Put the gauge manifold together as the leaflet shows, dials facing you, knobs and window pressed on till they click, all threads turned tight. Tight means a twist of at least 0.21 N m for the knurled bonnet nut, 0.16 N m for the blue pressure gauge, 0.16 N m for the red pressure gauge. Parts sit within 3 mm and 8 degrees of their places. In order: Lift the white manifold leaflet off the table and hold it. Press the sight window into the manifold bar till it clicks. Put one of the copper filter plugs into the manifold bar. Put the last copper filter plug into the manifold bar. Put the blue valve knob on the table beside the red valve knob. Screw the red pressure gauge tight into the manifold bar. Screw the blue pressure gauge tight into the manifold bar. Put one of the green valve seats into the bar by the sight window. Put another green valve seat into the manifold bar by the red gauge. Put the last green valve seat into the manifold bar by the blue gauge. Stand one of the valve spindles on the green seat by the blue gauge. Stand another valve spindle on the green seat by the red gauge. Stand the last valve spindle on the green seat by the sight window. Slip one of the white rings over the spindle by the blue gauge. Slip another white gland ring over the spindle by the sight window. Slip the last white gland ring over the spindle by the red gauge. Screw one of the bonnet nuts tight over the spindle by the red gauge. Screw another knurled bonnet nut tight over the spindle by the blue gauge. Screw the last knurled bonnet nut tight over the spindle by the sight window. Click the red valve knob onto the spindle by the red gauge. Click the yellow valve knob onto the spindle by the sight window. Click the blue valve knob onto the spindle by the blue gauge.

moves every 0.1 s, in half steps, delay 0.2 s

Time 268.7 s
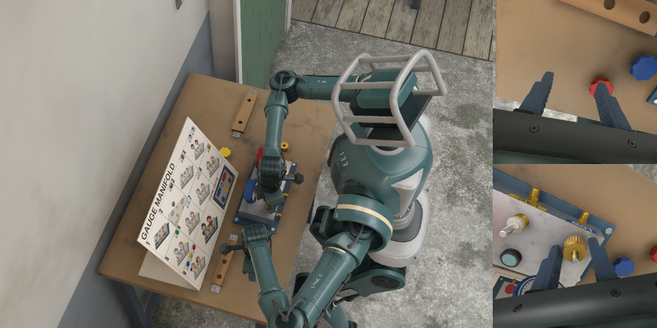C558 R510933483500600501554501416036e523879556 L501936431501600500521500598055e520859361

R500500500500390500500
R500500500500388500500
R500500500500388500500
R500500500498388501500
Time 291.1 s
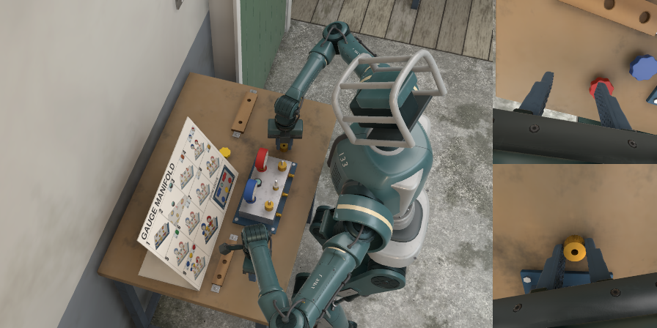C558 R524946546500600500600500497027e567880606 L501936431501600500521500598055e520860361

R497422491500466500500
R497408480500436500500
R495416461502414499500
R491432444502402499500
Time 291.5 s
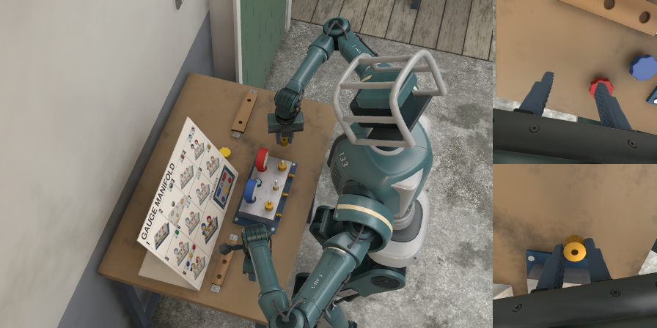C558 R523928542500600500596500528027e564873606 L501936431501600500521500598055e520860361

R487454432500398500500e429478461
R486472429500398500500e430482457
R487484426498398501500e431486448
R486490424498398501500
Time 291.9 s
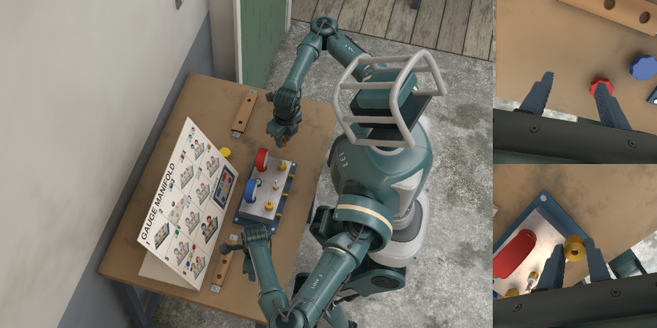C558 R521920530500600500558500581027e550868598 L501936431501600500521500598055e520860361

R486496424500398500500
R486498424500398500500
R486500424498398501500
R486504429498402501500
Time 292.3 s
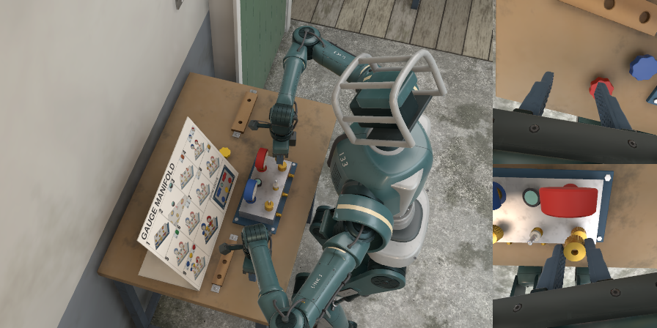C558 R518918511500600500477500597027e536867586 L501936431501600500521500598055e520860361

R489512444498424501500
R494516464499450503500
R498512482499474503500
R500504494500490500500
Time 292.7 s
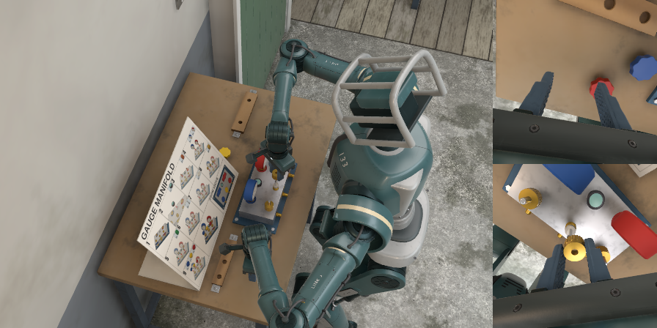C558 R516921501500600500435500576027e529869575 L501936431501600500521500598055e520860361

hold
hold
R499504503
R499508503
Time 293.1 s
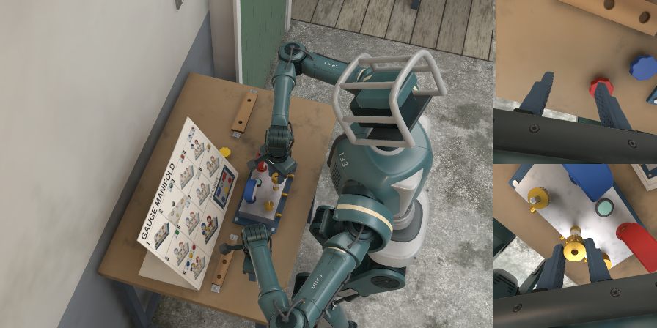C558 R516921500500600500431500573027e529869574 L501936431501600500521500598055e520860361

R501512502
R500514500
R500520500
R500524500
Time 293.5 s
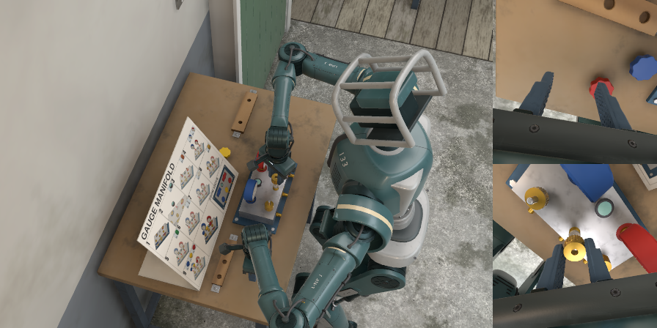C558 R516924501500600500432500573027e529870574 L501936431501600500521500598055e520860361

R500520500
R500514500
hold
hold
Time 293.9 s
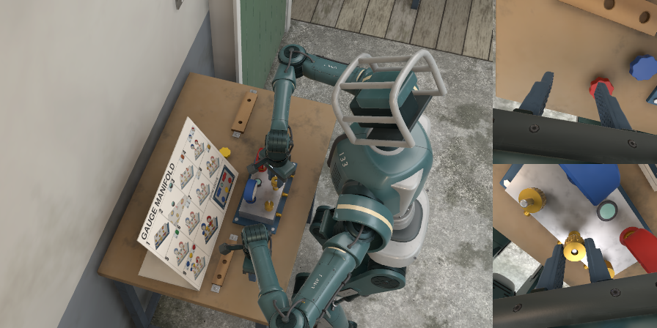C558 R515928501500600500432500573027e529872574 L501936431501600500521500598055e520860361

hold
R500512500
R500522500
R500522500
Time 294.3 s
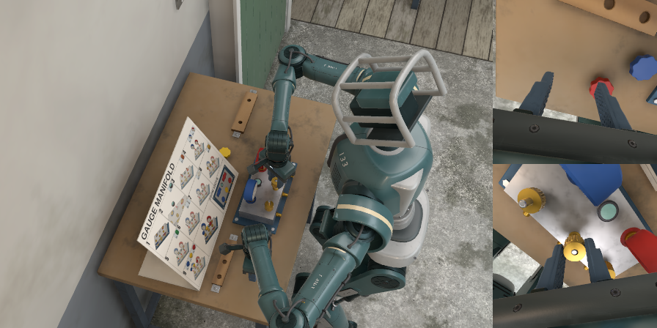C558 R516929501500600500432500573027e529873574 L501936431501600500521500598055e520860361

R500512500
R500506500
R500502500500508500500
R500502500500546500500
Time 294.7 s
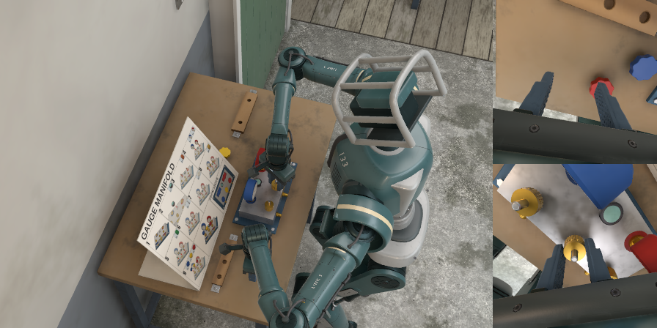C558 R516932501500600500431500573027e529874574 L501936431501600500521500598055e520860361

R500502500500588500500
R498502501500608500500
R498502501500612500500
R498502501500612500500
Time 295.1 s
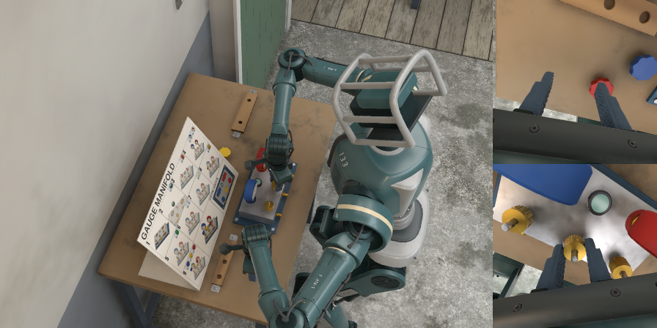C558 R516932501500600500477500597027e530877574 L501936431501600500521500598055e520860361

R498502501500612500500
R498502501499612498500
R498502501499614498500
R498502501500614500500
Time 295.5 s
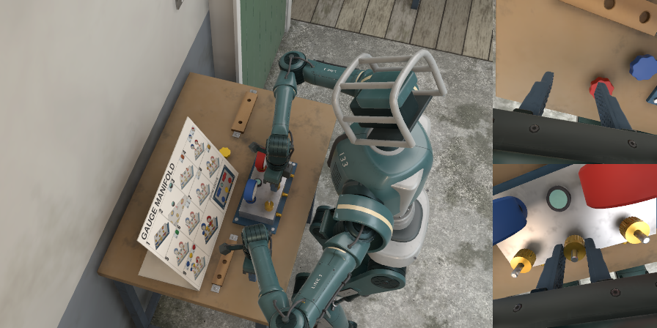C558 R516932501500600500556500583027e530880574 L501936431501600500521500598055e520860361

R498502501500612500500
R498502501500612500500
R498502501502614499500
R498502501501614497500
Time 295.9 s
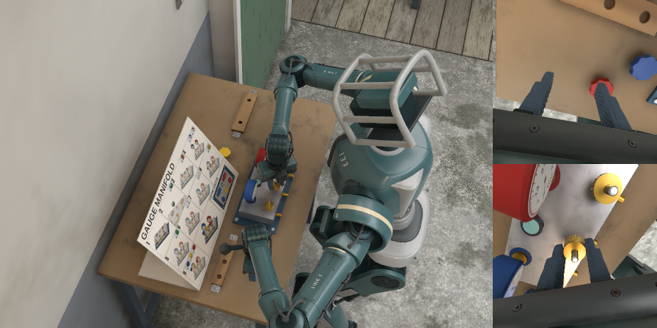C558 R516932501500600500599501516027e531884574 L501936431501600500521500598055e520860361

R498502501499612498500
R498502501499612498500e504510499
R500502500499612498500e500500500
R500502500500612500500
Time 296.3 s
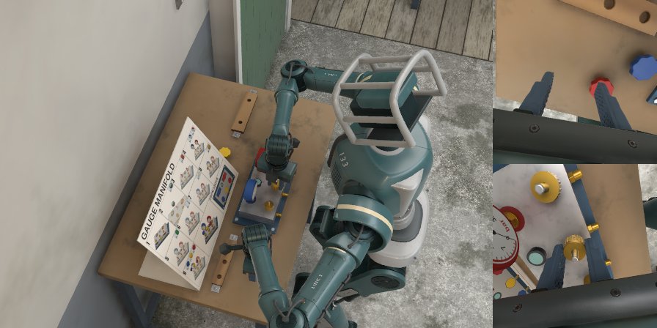C558 R516932501500600500578500438027e532888573 L501936431501600500521500598055e520860361

R500502500499612498500e501500502
R500502500499612498500e499494503
R500502500499610498500
R500502500499610498500e504512499
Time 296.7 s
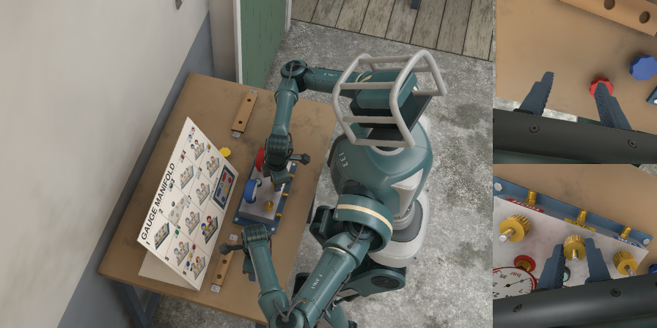C558 R515932501500600500508500400027e532887573 L501936431501600500521500598055e520860361

R500502500499612498500e500498500
R500502500500612500500
R500502500500612500500
R500502500499612498500
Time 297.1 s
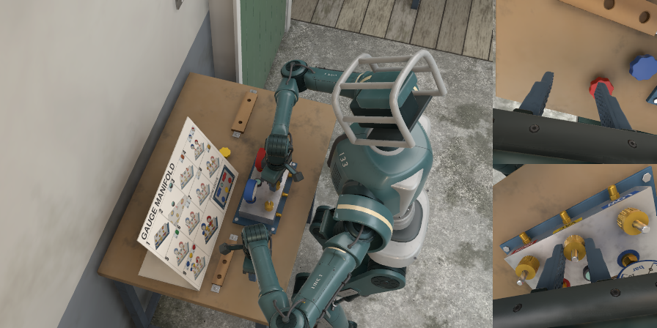C558 R516932501500600500432500426027e532888573 L501936431501600500521500598055e520860361

R499502498499604498500
R499502498500566500500
hold
hold
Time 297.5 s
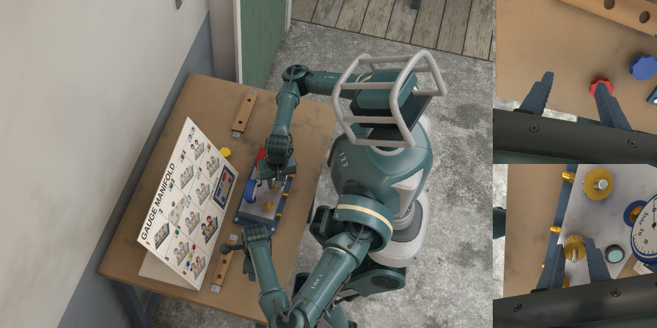C558 R516933501500600500401500486027e534893572 L501936431501600500521500598055e520860361

hold
R497502499500500500510
R497502499500500500509
hold
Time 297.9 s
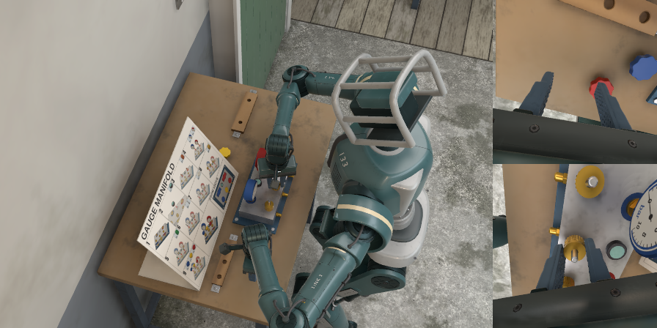C558 R515933501500600500401500488036e534893572 L501936431501600500521500598055e520860361

hold
R501498502500474500500
R500500500500430500500
R500500500500400500500
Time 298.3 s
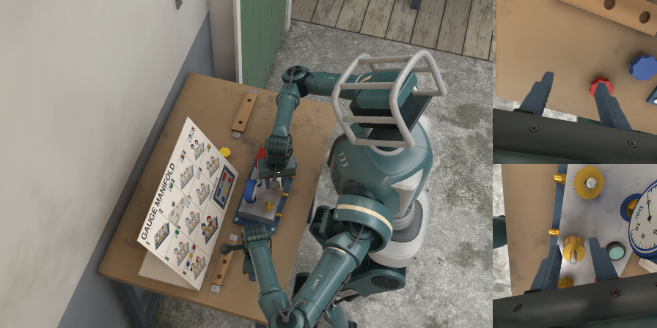C558 R515933501500600500402500481037e534892572 L501936431501600500521500598055e520860361

R500500500500390500500
R501500502500388500500
R500500500500388500500
R502500499500388500500
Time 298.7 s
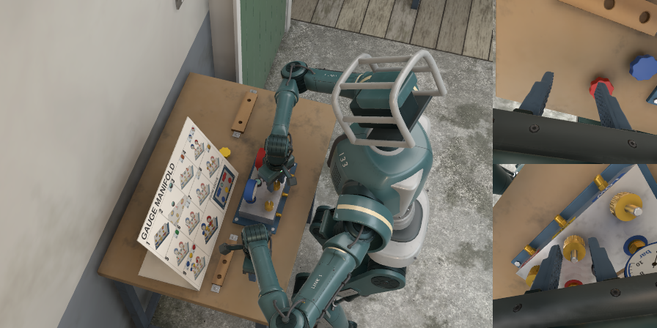C558 R515933501500600500443500418036e532887573 L501936431501600500521500598055e520860361

R499498498499388503500
R500500500498388501500
R500500500500388500500
R500500500500388500500
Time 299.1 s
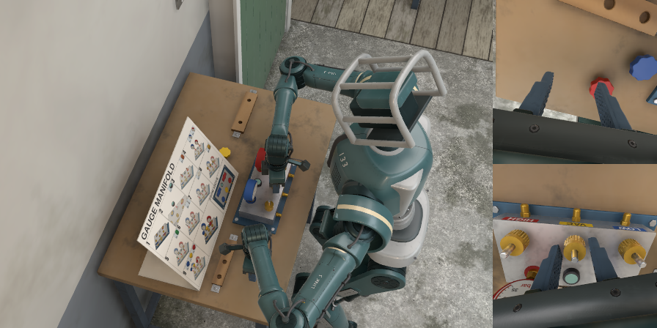C558 R515933501500600500522500403036e531883574 L501936431501600500521500598055e520860361

R500500500498388501500
R501500502500390500500
R500500500501390502500
R500500500500388500500
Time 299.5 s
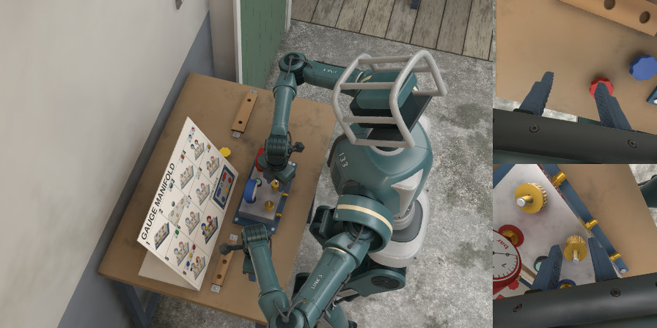C558 R515933501500600500587500451036e530879574 L501936431501600500521500598055e520860361

R500500500498388501500
R500500500498388501500
R502500499500388500500
R500498500500388500500
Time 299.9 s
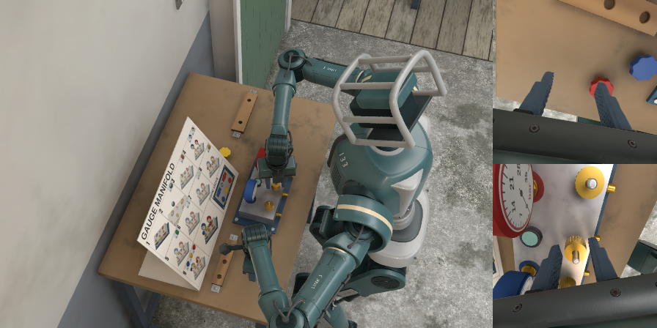C558 R515933501500600500595500530036e529876574 L501936431501600500521500598055e520860361

R500500500500388500500
R500500500500388500500
R500500500498388501500e497480499
R500500500498388501500
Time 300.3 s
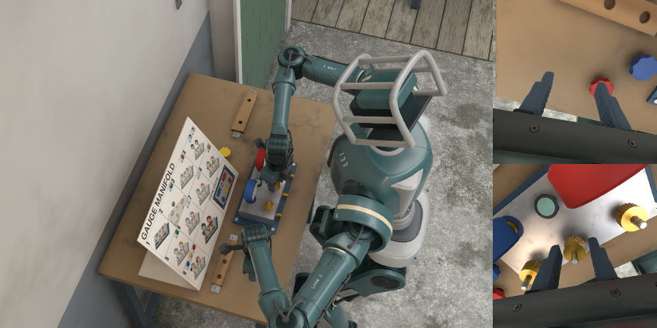C558 R516933501500600500542500591036e529873574 L501936431501600500521500598055e520860361

R500500500501388502500
R500500500501388502500
R500500500500386500500
R500500500500388500500
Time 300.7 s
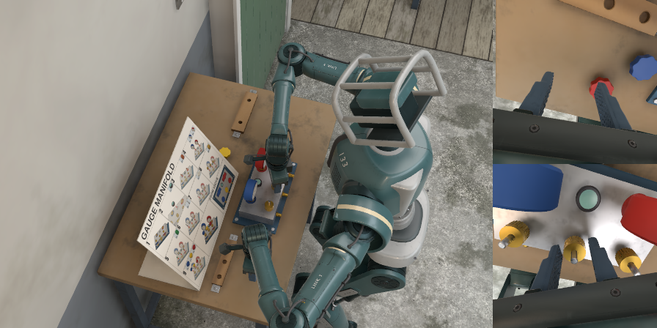C558 R515933501499600500461500592036e528869574 L501936431501600500521500598055e520860361

R500500500500388500500
R500500500500412500500
R500500500500458500500
hold
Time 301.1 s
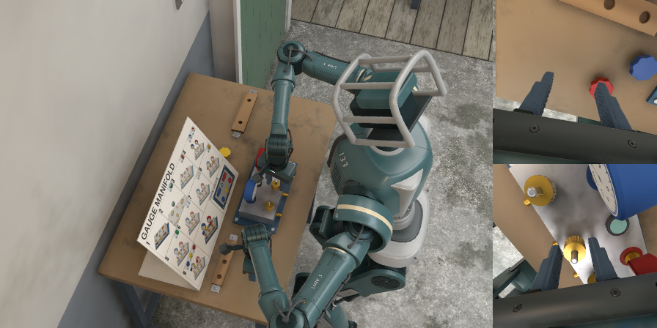C558 R515933501500600500408500540036e528867574 L501936431501600500521500598055e520860361

hold
R500500500500500500464
hold
hold
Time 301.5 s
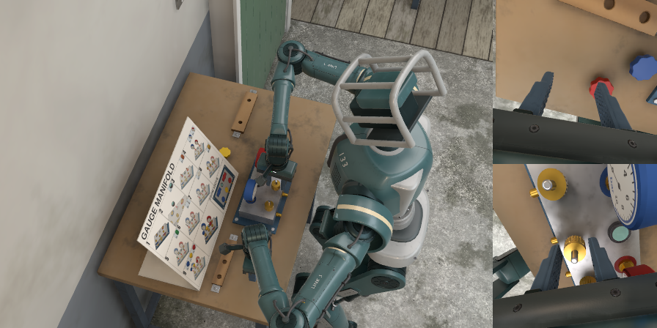C558 R516933501500600500406500535030e528867574 L501936431501600500521500598055e520860361

hold
R500500500500526500500
R500500500500568500500
R500500500500600500500
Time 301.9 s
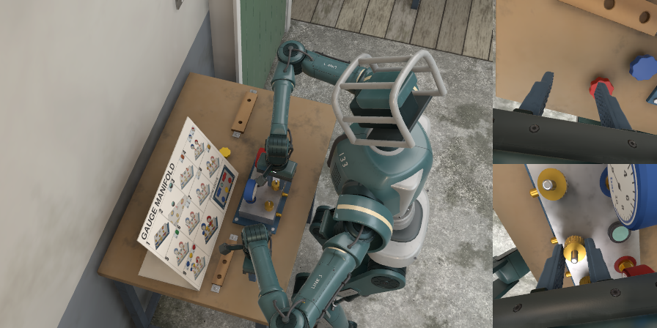C558 R516933501500600500409500542027e528867574 L501936431501600500521500598055e520860361

R500500500500610500500
R500500500500612500500
R500500500500612500500
R500500500499612498500
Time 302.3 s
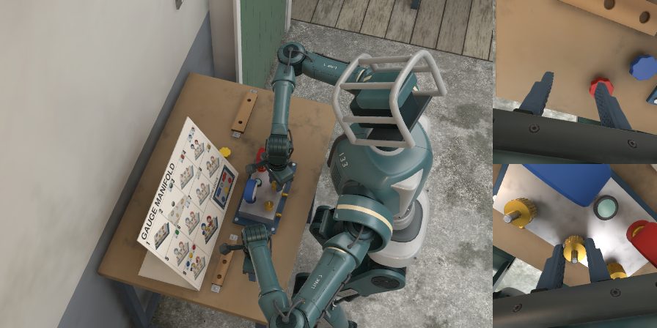C558 R516933501500600500464500593027e529870574 L501936431501600500521500598055e520860361

R500500500499612498500
R500500500502614499500
R500500500500612500500
R500500500499612498500
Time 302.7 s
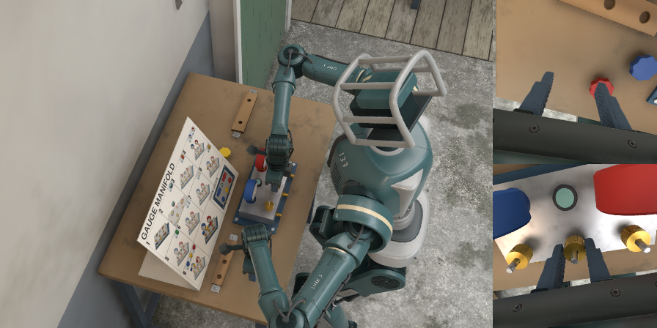C558 R516933501499600500554500584027e529873574 L501936431501600500521500598055e520860361

R500500500499612498500
R500500500500612500500
R500500500502612499500e500504500
R500498500499610498500
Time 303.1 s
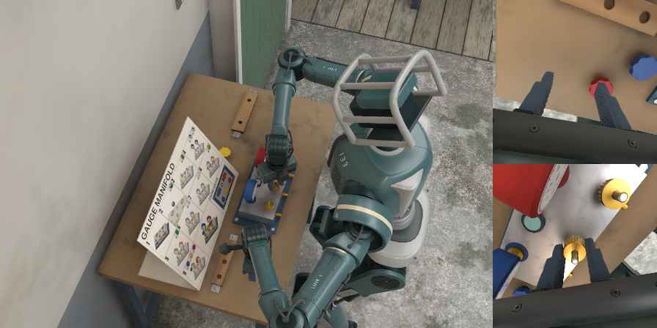C558 R516933501499600500596500527027e529876574 L501936431501600500521500598055e520860361

R500498500499612498500
R500498500499612498500
R500498500501612497500
R500498500499612498500
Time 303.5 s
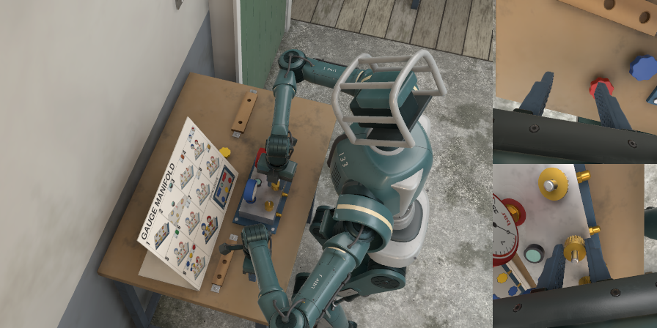C558 R516933501500600500585500448027e530878574 L501936431501600500521500598055e520860361

R500498500499612498500
R500498500499612498500
R500498500500612500500
R500498500500612500500
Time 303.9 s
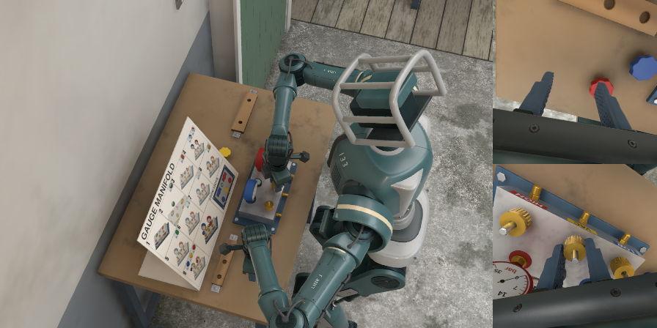C558 R516933501500600500519500402027e531882574 L501936431501600500521500598055e520860361

R500498500499612498500
R500498500499612498500
R500498500500612500500
R500498500500612500500
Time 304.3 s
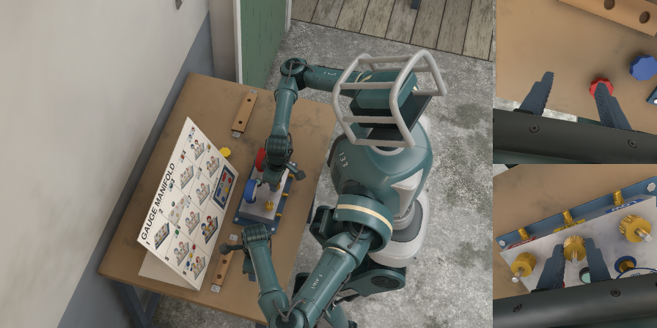C558 R516933501500600500441500420027e532887573 L501936431501600500521500598055e520860361

R500498500500612500500
R500498500500588500500
R499498498500544500500
hold
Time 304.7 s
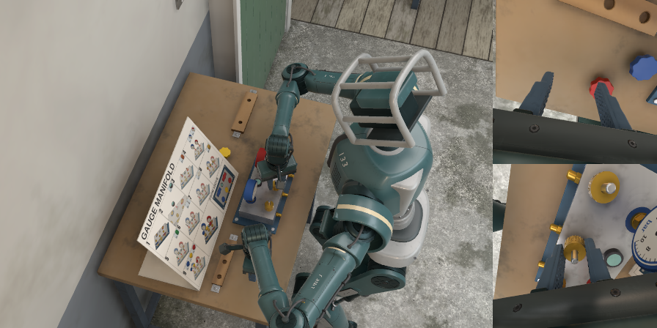C558 R516933501500600500401500483027e534892572 L501936431501600500521500598055e520860361

hold
R500498500500500500510
R500498500500500500509
hold
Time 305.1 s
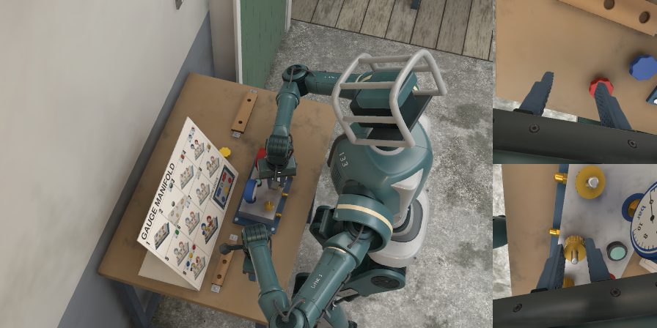C558 R516933501500600500401500488034e534892572 L501936431501600500521500598055e520860361

R500500500
R500500500499492498500
R500500500500454500500
R500502500500412500500
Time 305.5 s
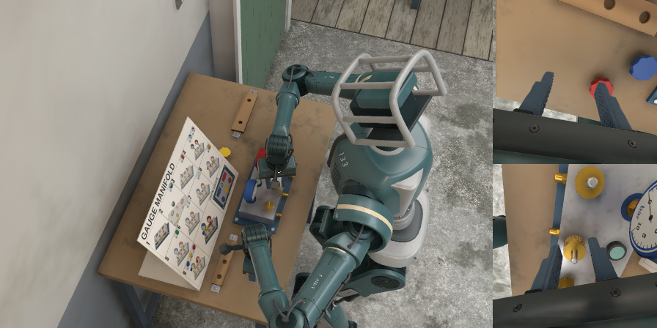C558 R516933501500600500401500486036e533892572 L501936431501600500521500598055e520860361

R500502500500392500500
R500500500500388500500
R500500500501388502500
R500500500500388500500
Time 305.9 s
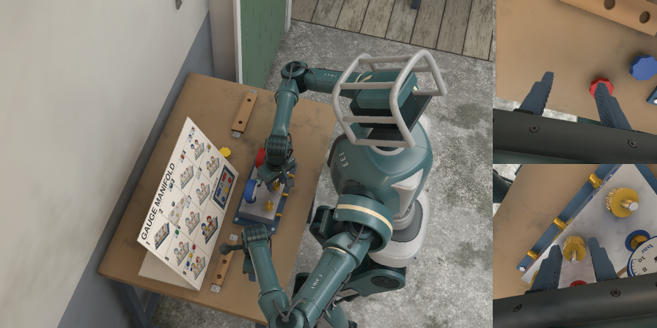C558 R515933501500600500435500424036e532887573 L501936431501600500521500598055e520860361

R500500500500388500500
R500500500498388501500
R503500501498388501500
R501500502500388500500
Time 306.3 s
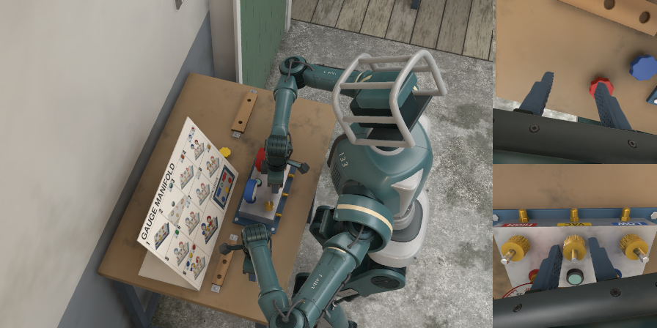C558 R515933501500600500512500401036e531883573 L501936431501600500521500598055e520860361

R500500500501388502500
R499500498498390501500
R500498500498388501500
R501500502500388500500
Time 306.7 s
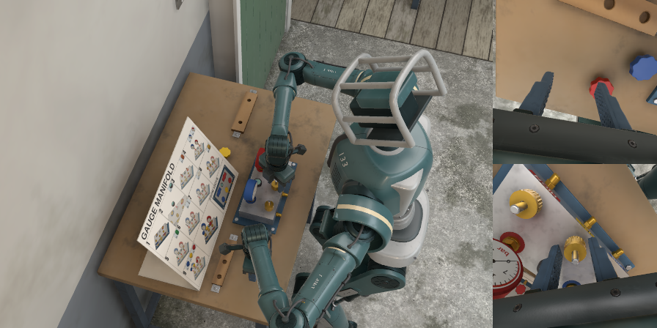C558 R516933501500600500581500442036e530879574 L501936431501600500521500598055e520860361

R500500500501388502500
R500500500500388500500
R500500500500388500500
R500500500500390500500
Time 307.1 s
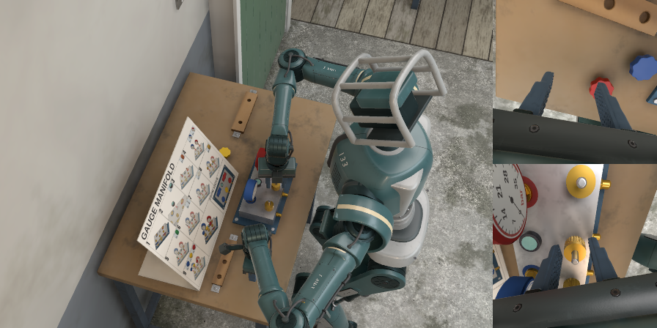C558 R516933501500600500598500521036e529875574 L501936431501600500521500598055e520860361

R500500500500388500500
R500500500498388501500
R500500500498388501500
R500500500500388500500
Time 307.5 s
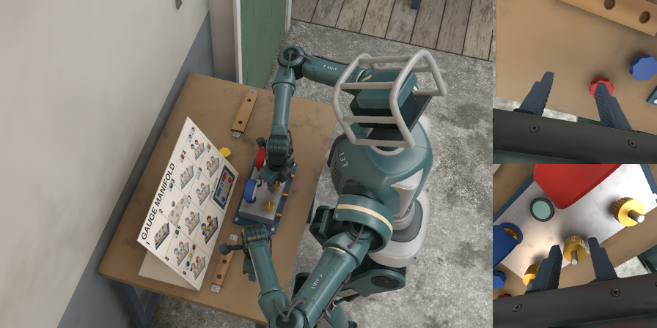C558 R515933501500600500551500586036e529872574 L501936431501600500521500598055e520860361

R500500500500388500500
R500500500500388500500
R500500500501388502500
R500500500501388502500
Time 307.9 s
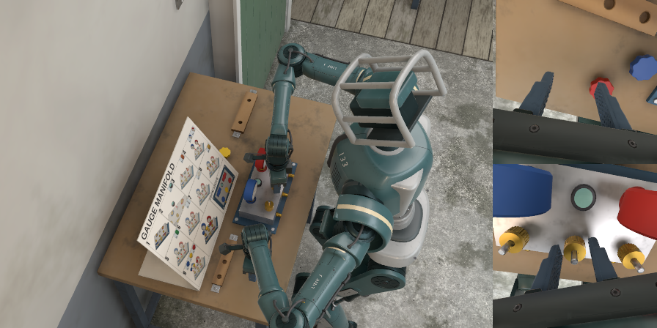C558 R516933501500600500471500596036e529870574 L501936431501600500521500598055e520860361

R500500500500388500500
R500500500500396500500
R500500500500434500500
hold
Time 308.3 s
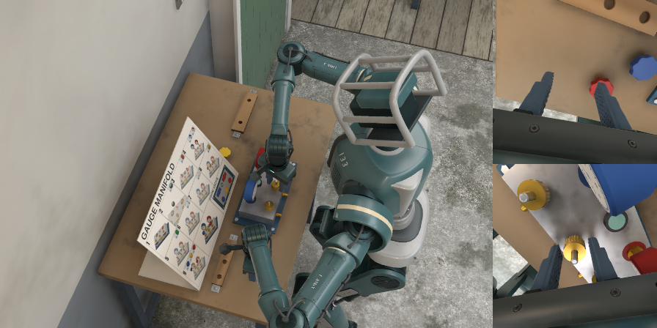C558 R515933501500600500411500545036e528868574 L501936431501600500521500598055e520860361

hold
R500500500500500500464
hold
hold
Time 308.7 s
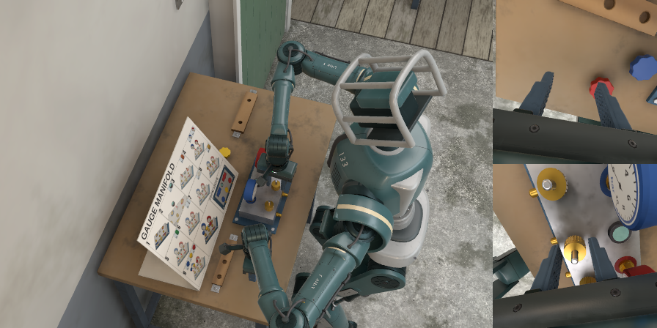C558 R516933501500600500406500535031e528867574 L501936431501600500521500598055e520860361

hold
R500500500500508500500
R500500500500546500500
R500500500500588500500
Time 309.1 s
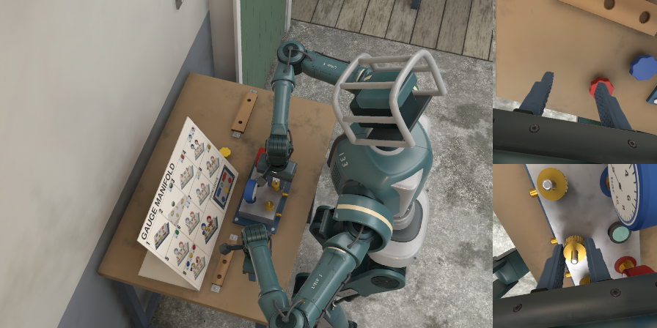C558 R516933501500600500407500537027e528867574 L501936431501600500521500598055e520860361

R500500500500608500500
R500500500500612500500e501502504
R500500500499612498500
R500500500499612498500
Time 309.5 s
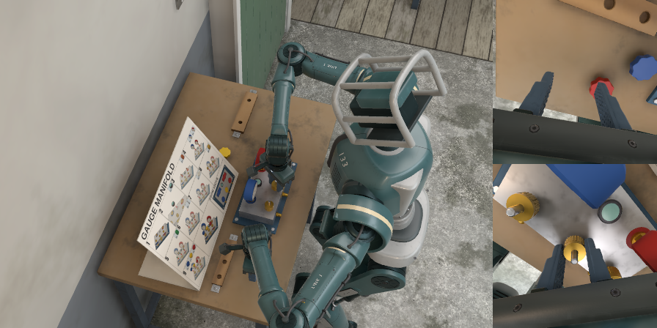C558 R516933501500600500455500589027e528869574 L501936431501600500521500598055e520860361

R500500500500612500500
R498500501500612500500
R498500501500612500500
R498500501500612500500
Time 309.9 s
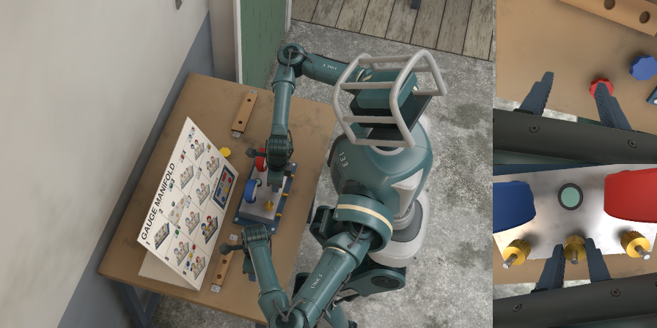C558 R516933501500600500535500594027e529871574 L501936431501600500521500598055e520860361

R498500501500612500500
R498500501500612500500
R498500501499612498500
R501500502499614498500
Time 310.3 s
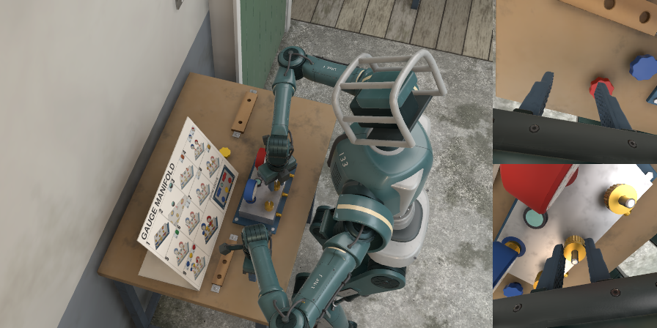C558 R516933501499600500593500538027e529875574 L501936431501600500521500598055e520860361

R501498502501612497500
R501498502501612497500
R500498500500612500500
R500498500500612500500
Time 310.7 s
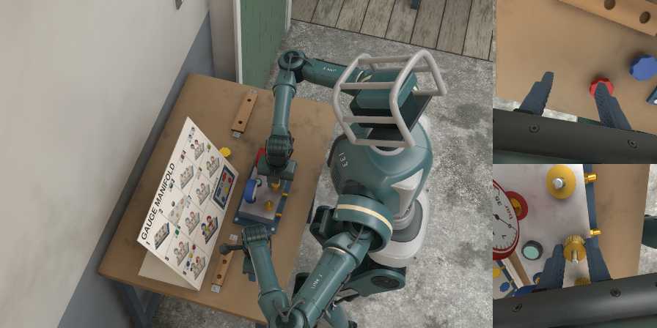C558 R516933501500600500590500457027e530878574 L501936431501600500521500598055e520860361

R500498500499612498500
R500498500499612498500
R500498500499612498500
R500498500500612500500
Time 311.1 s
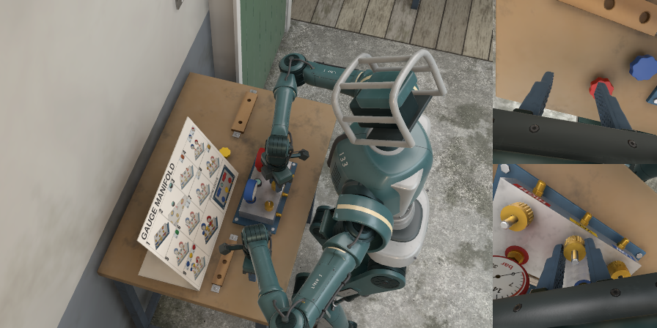C558 R516933501500600500529500404027e531882574 L501936431501600500521500598055e520860361

R500498500500612500500
R500498500499612498500
R500498500499612498500
R500498500499610498500
